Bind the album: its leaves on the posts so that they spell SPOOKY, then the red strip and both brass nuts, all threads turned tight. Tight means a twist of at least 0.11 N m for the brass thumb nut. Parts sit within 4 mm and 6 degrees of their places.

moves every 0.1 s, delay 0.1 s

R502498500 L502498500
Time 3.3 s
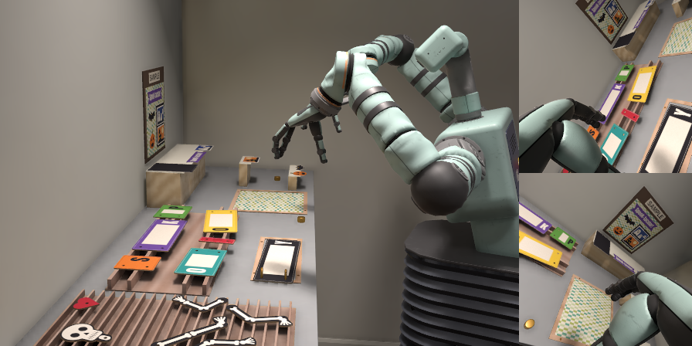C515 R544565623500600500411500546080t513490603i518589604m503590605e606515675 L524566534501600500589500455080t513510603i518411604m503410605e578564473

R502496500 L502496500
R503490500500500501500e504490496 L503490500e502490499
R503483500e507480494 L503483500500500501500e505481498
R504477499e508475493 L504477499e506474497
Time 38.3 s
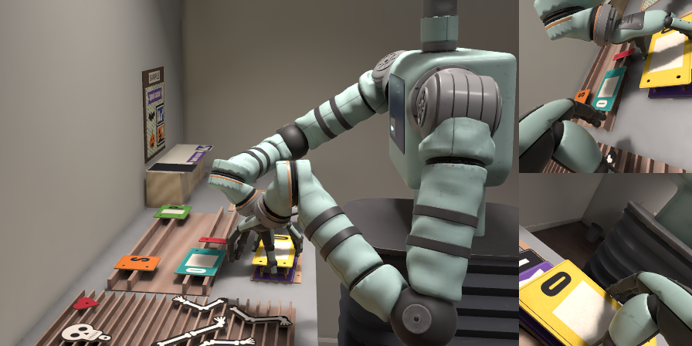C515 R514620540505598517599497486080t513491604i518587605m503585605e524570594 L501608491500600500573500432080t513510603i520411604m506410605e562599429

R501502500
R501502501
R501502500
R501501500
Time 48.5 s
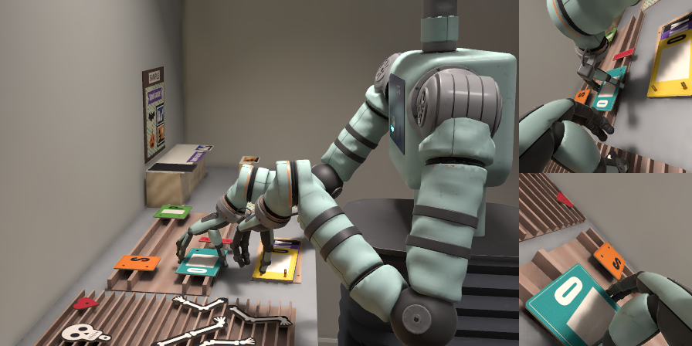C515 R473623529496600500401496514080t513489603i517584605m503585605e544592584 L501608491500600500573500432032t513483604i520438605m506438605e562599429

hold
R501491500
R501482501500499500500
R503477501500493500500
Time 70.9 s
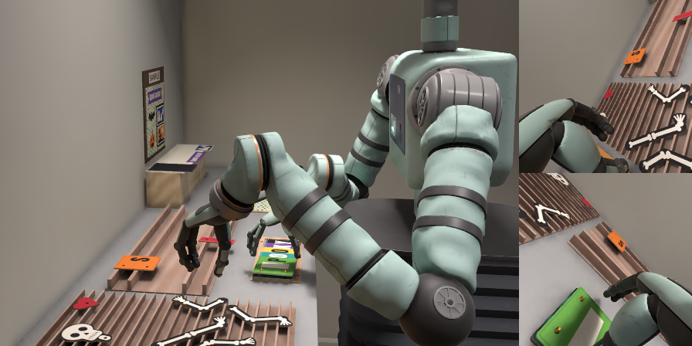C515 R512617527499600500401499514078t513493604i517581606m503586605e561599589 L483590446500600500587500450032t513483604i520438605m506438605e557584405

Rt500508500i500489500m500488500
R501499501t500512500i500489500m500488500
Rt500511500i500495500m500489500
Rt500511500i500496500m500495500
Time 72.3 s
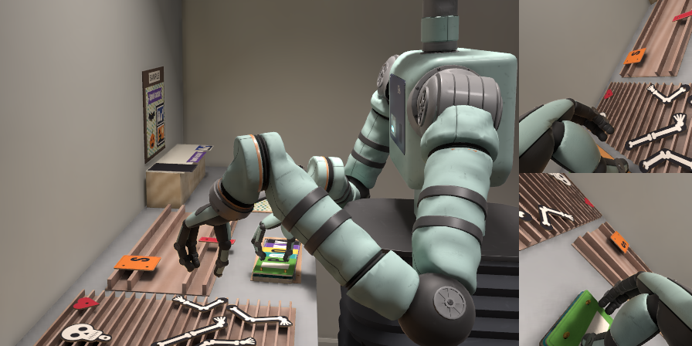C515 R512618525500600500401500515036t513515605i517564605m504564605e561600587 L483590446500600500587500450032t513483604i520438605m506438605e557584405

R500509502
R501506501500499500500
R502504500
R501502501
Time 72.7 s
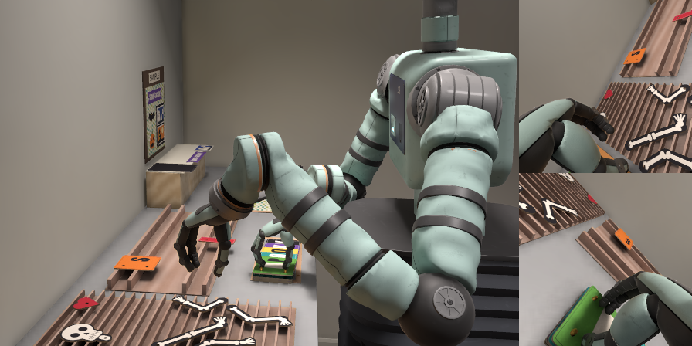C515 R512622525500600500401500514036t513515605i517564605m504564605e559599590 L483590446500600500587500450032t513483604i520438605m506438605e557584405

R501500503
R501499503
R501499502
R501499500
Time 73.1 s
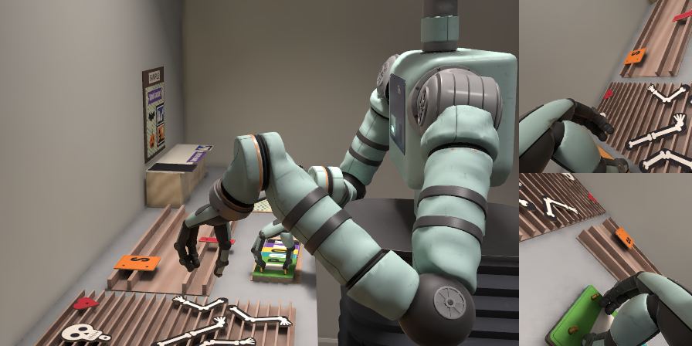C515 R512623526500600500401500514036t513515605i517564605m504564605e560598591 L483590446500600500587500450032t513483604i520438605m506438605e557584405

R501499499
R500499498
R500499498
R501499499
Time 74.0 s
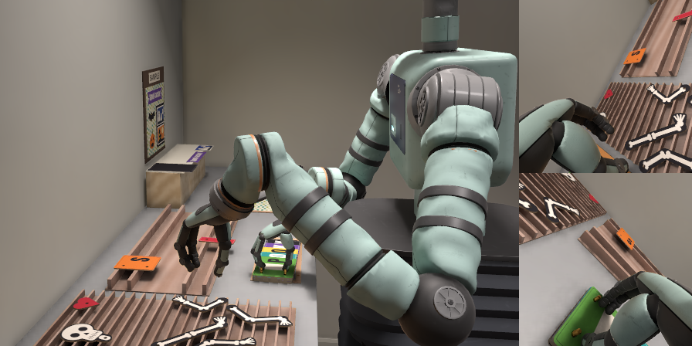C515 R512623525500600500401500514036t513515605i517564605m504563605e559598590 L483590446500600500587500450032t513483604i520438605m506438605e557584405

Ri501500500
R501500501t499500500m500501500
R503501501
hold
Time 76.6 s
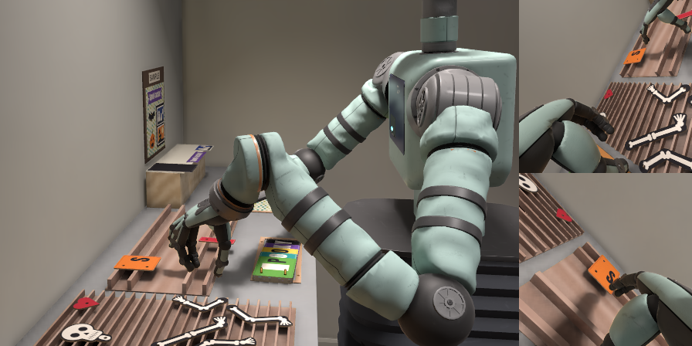C515 R469614526497600500401497511080t513482599i517597599m503598600e532582587 L483590446500600500587500450032t513483604i520438605m506438605e557584405

R448499503500499502500e475475486
R453499502500498502500e479476484
R464499502
R477499502
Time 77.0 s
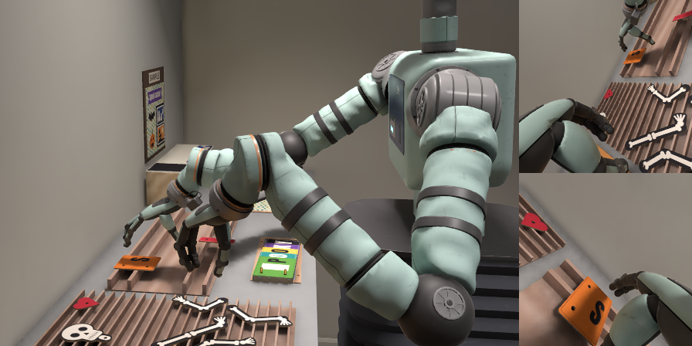C515 R446614527496600501400496509080t513482599i517597599m503598601e521571581 L483590446500600500587500450032t513483604i520438605m506438605e557584405

R490498502500500502500
R498498502
hold
hold
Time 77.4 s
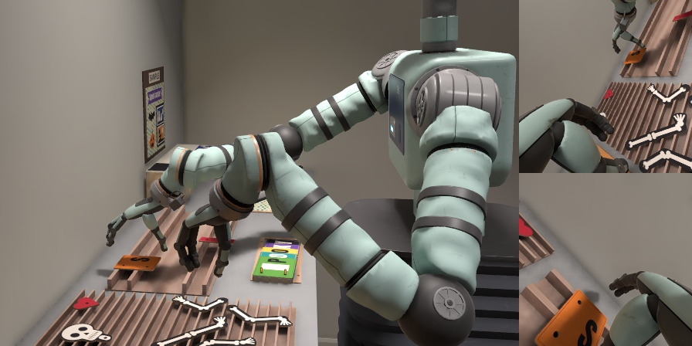C515 R439614527495600501401495509080t513482599i517597599m503598601e518568578 L483590446500600500587500450032t513483604i520438605m506438605e557584405

R502504500
R503509500500499500500
R503512500
R502514500
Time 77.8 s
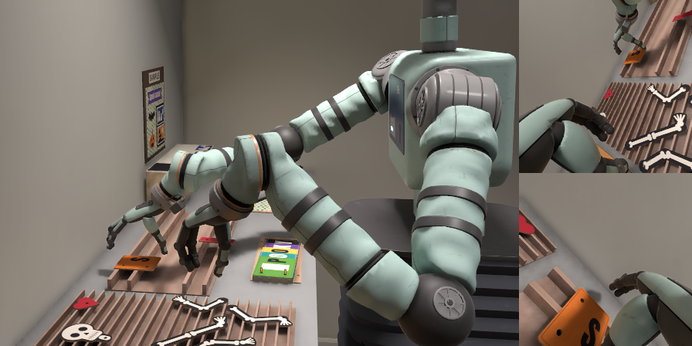C515 R440617527495600501400495508080t513482599i517597599m503598601e519569577 L483590446500600500587500450032t513483604i520438605m506438605e557584405

R502513500
R502509501
R501503501
hold
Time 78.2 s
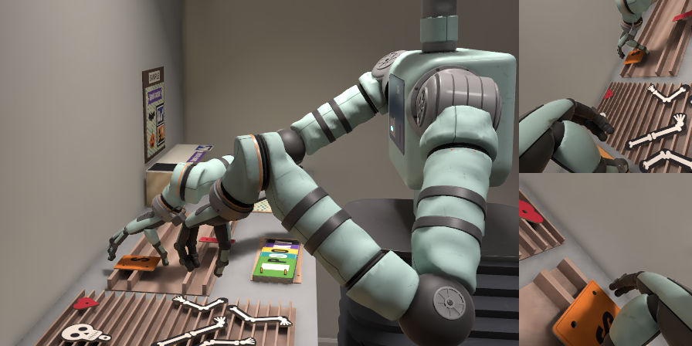C515 R440623526495600501400495508080t513482599i517597599m503598601e520570576 L483590446500600500587500450032t513483604i520438605m506438605e557584405

hold
Rt500503502i500498501m500497502
Rt500506503i500496503m500495503
Rm500495503
Rt500506503i500495503m500494503
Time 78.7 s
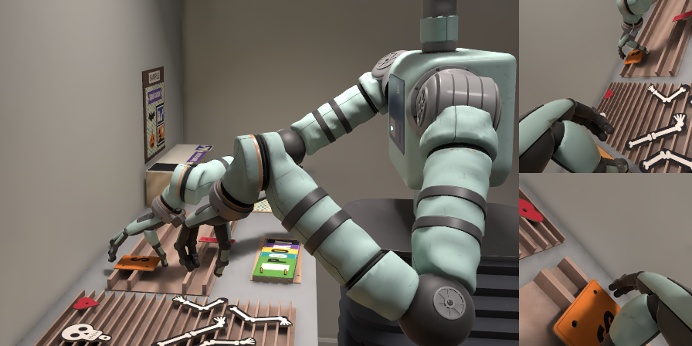C515 R440623526495600501400495508080t513485601i517595601m503594603e520570576 L483590446500600500587500450032t513483604i520438605m506438605e557584405

Ri500493503m500494502
Rt500505502m500494501
Rt500505502i500496502m500495500
Rm500495500
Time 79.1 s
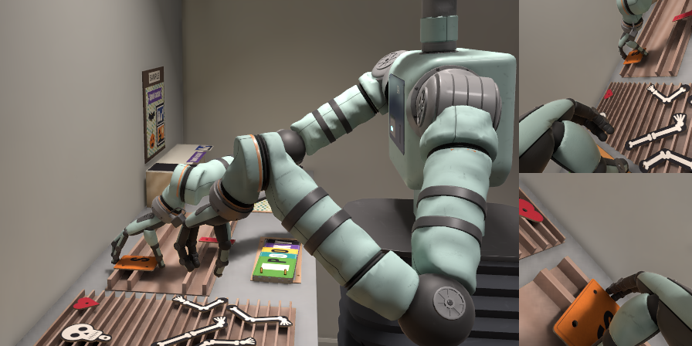C515 R440623526495600501400495508080t512490603i517588604m503588605e520570576 L483590446500600500587500450032t513483604i520438605m506438605e557584405

Rt500499500i500496501m500501500
Rt500501500m500499500
hold
Rt500505501m500498500
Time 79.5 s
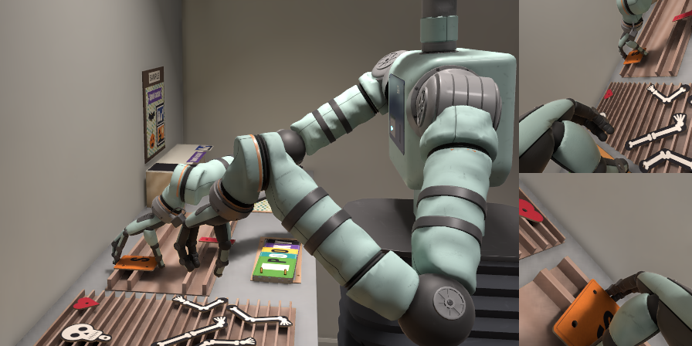C515 R440623526495600501400495508080t512489603i517586605m503587605e520570576 L483590446500600500587500450032t513483604i520438605m506438605e557584405

hold
hold
R501492501
R502484501
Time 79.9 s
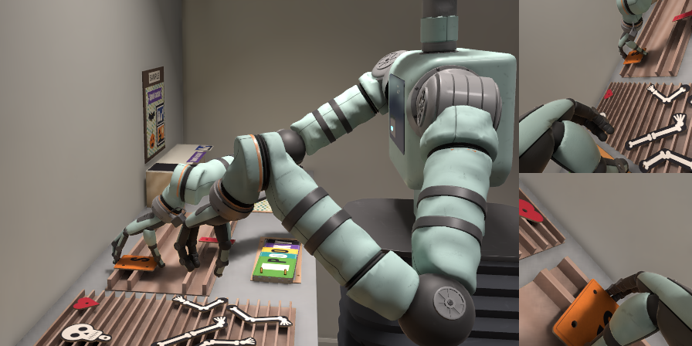C515 R440622526495600501400495508080t512490603i517586605m503586605e520570576 L483590446500600500587500450032t513483604i520438605m506438605e557584405

R510478502
R520476503500501499500t500501501i500497500m500499500e503502516
R533484504t500499500i500498500m500498500
R545494505501501500500t500503500i500496500m500495500
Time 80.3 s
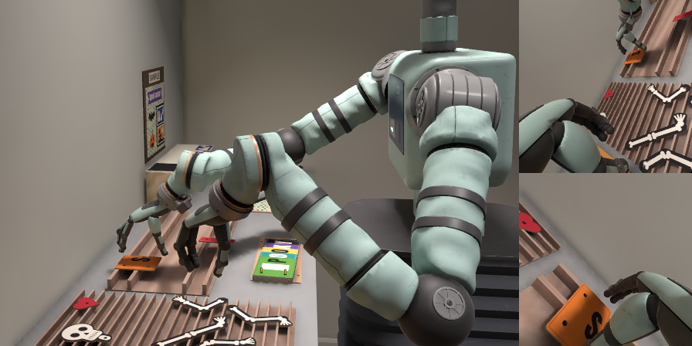C515 R444615527495600500400495509077t513494604i517583606m503585605e520570581 L483590446500600500587500450032t513483604i520438605m506438605e557584405

R550498506502502500500t500504500i500496500m500495500
R550499506t500504500i500496500m500495500
R536499504501501499500t500504500i500496500m500495500e516514509
R516499502t500504500i501496500m500495500
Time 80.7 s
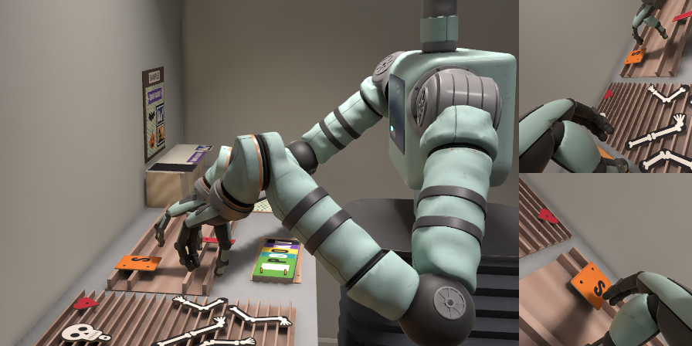C515 R465613529494600502401494510068t513498605i517578606m504579605e531581589 L483590446500600500587500450032t513483604i520438605m506438605e557584405

Rt500504500i501496500m500495500
Rt500504500i500496500m500495500
Rt500504500i500496500m500495500
Rt500504500i500496500m500495500
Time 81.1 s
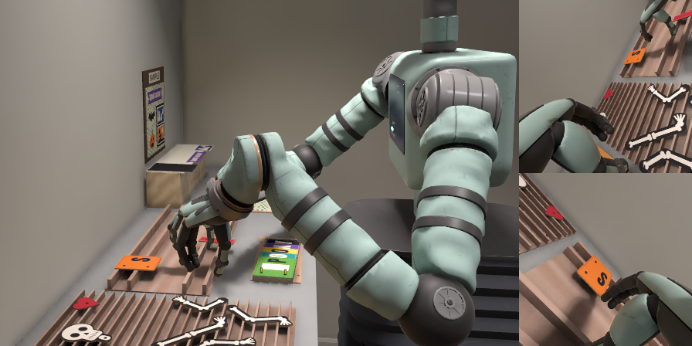C515 R468613530495600503401495511057t513503605i518573605m504573605e532582590 L483590446500600500587500450032t513483604i520438605m506438605e557584405

Rt500496500i500506500m500507500
Rt500490500i500513500m500514500
Rt500485499i500514500m500518500
Rt500484495i500517495m500518497
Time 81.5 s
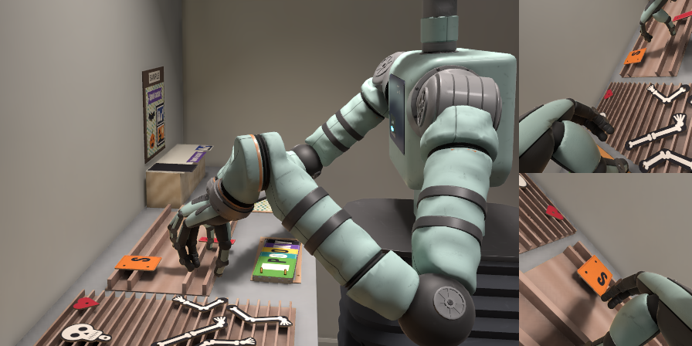C515 R468613530495600503401495511064t513501605i518578606m504577605e532582590 L483590446500600500587500450032t513483604i520438605m506438605e557584405

Rt500486494i500514494m500514495
Rm500509496
hold
hold
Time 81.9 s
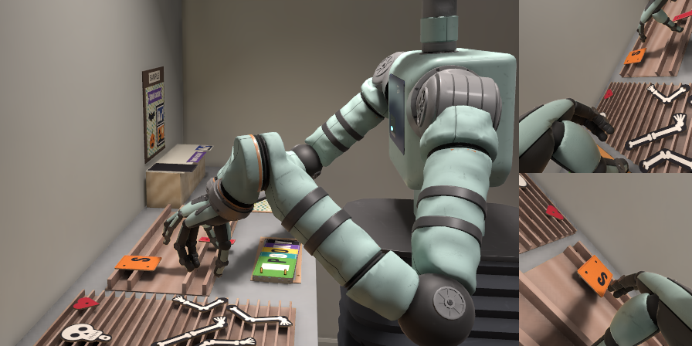C515 R468613530495600503401495511080t513482599i518596600m503597601e532582590 L483590446500600500587500450032t513483604i520438605m506438605e557584405

hold
hold
hold
hold
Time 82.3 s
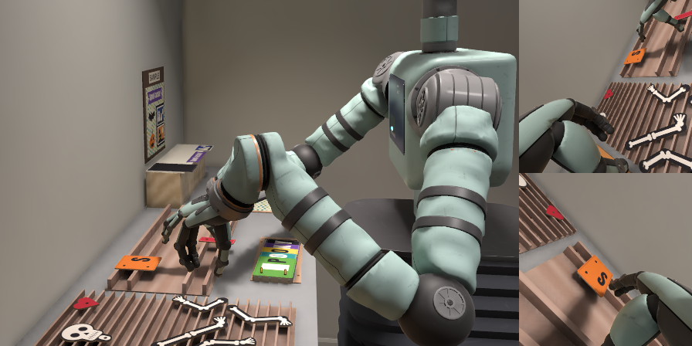C515 R468613530495600503401495511080t513482599i518597600m503598601e532582590 L483590446500600500587500450032t513483604i520438605m506438605e557584405

R493498500
R483499499
R471499498499499501500
R460500497499498502500
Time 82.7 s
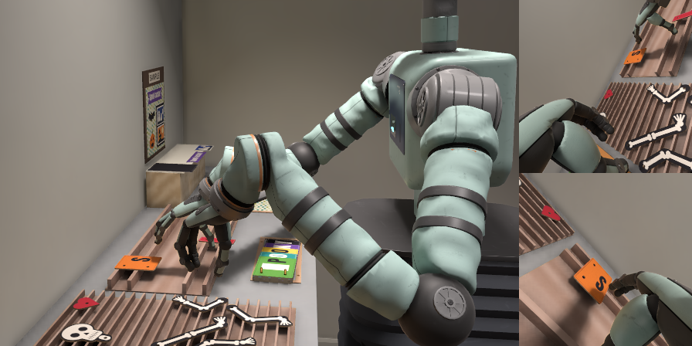C515 R463614529496600503401495511080t513482599i518597600m503598601e530580588 L483590446500600500587500450032t513483604i520438605m506438605e557584405

R456500496499498502500
R457499497
R467498497498499501500e483480484
R479498498
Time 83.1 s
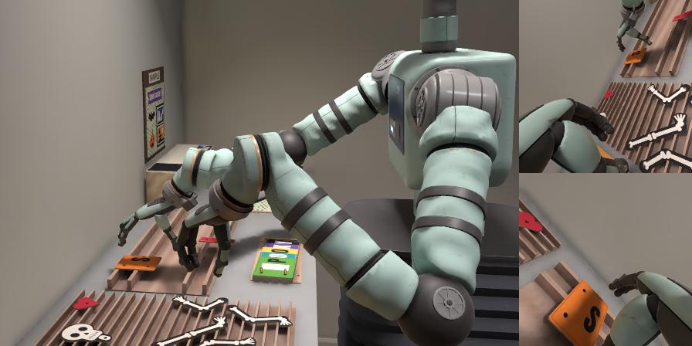C515 R442614527495600501401494508080t513482599i518597600m503598601e520569580 L483590446500600500587500450032t513483604i520438605m506438605e557584405

R490498500
hold
hold
R501498501500500501500
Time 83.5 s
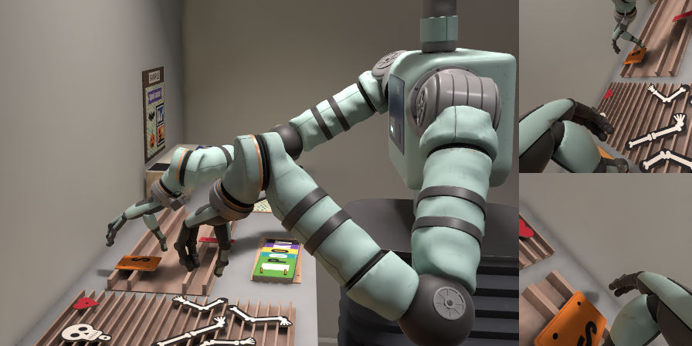C515 R440614527494600500401494508080t513482599i518597600m503598601e518568578 L483590446500600500587500450032t513483604i520438605m506438605e557584405

hold
R501499501
R502503501
R502508501
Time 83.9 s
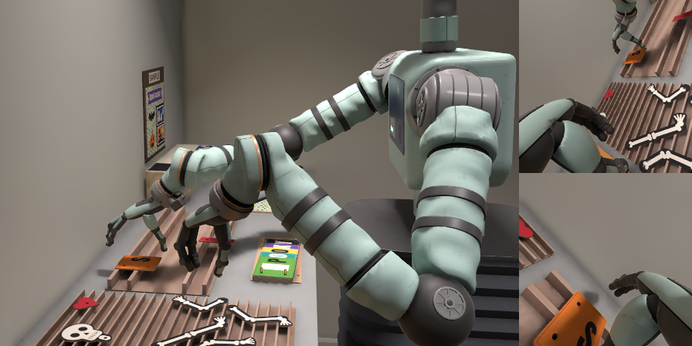C515 R439615527493600501401493508080t513482599i518597600m503598601e519568578 L483590446500600500587500450032t513483604i520438605m506438605e557584405

R502512501500500499500
R502514500
R502513500
R502509501
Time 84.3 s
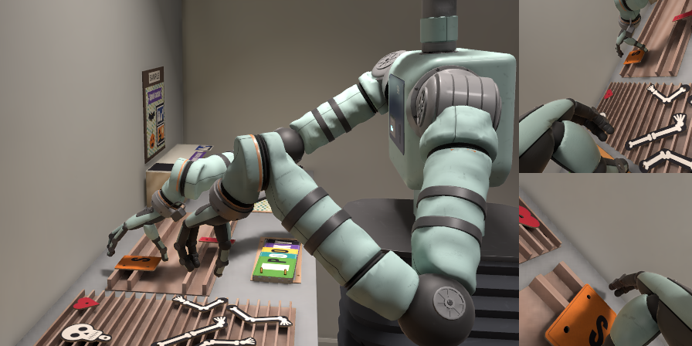C515 R440621527494600501400494508080t513482599i518597600m503598601e520570576 L483590446500600500587500450032t513483604i520438605m506438605e557584405

R502503501
hold
hold
Rt500503502i500496502m500497502
Rt500505503i500494503m500495503
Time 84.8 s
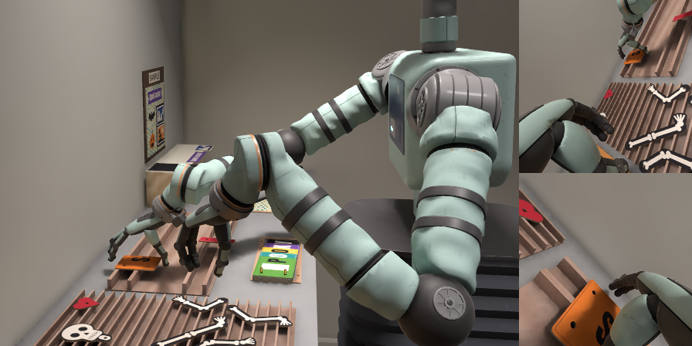C515 R440623527494600501400494508080t513482599i518597600m503597601e520570576 L483590446500600500587500450032t513483604i520438605m506438605e557584405

Ri500495503m500494503
R501499501i500496503m500494503
Rt500505502i500496502m500495501
Ri500494502m500495501
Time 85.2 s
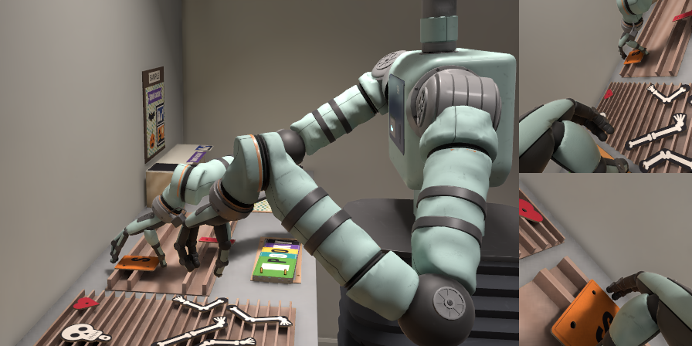C515 R440623527494600501400494508080t513486602i518592603m504590605e520570576 L483590446500600500587500450032t513483604i520438605m506438605e557584405

Rt500505502i500495501m500496500
Ri500496500m500494500
Rt500499499i500502499m500495500
Rm500494500
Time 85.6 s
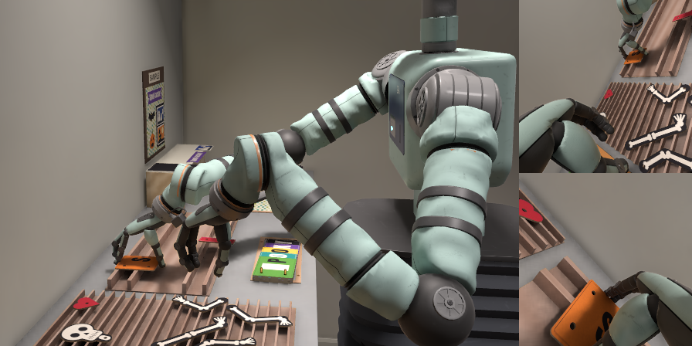C515 R440623527494600501400494508080t512488603i518584606m504584605e520570576 L483590446500600500587500450032t513483604i520438605m506438605e557584405

Rt500501500m500499500
Rt500504502i500501500
Rm500501500
hold
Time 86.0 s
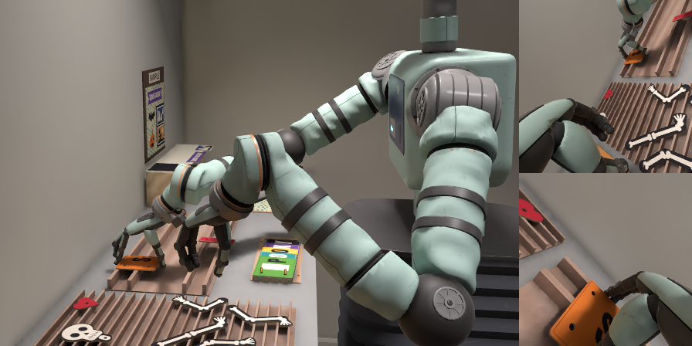C515 R440623527494600501400494508080t512488603i518585606m504583605e520570576 L483590446500600500587500450032t513483604i520438605m506438605e557584405

Rm500499500
hold
hold
R501490501
R503481501
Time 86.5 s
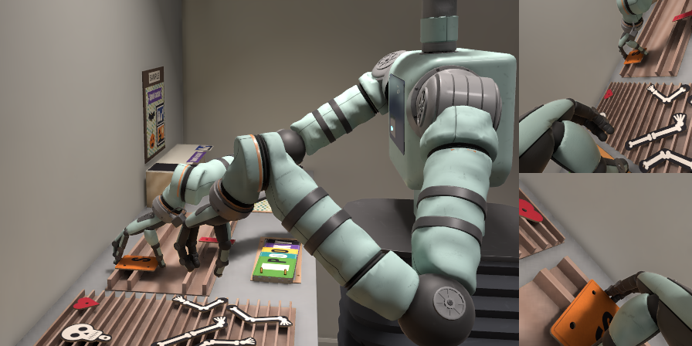C515 R440622527494600501400494508080t512489603i518585605m504584605e520570576 L483590446500600500587500450032t513483604i520438605m506438605e557584405

R514477502
R528477503501501500500e507507520
R543485505e514515522
R552495506501501499500e522522521
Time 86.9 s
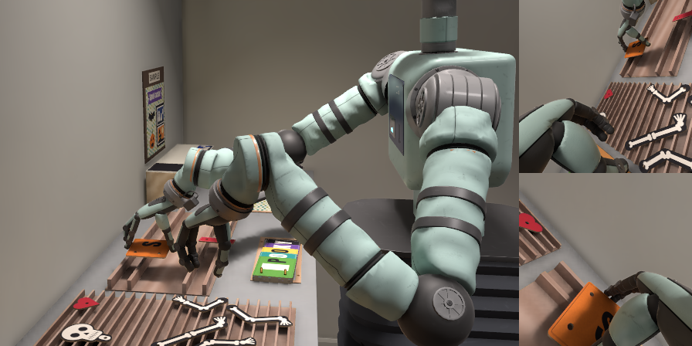C515 R448613527494600501401494509080t513489603i518585605m504584605e521571582 L483590446500600500587500450032t513483604i520438605m506438605e557584405

R556499506502501499500e526524517
R557499506502502499500e528525513
R556499506502502499500e530525509
R556500505502502499500e532524506
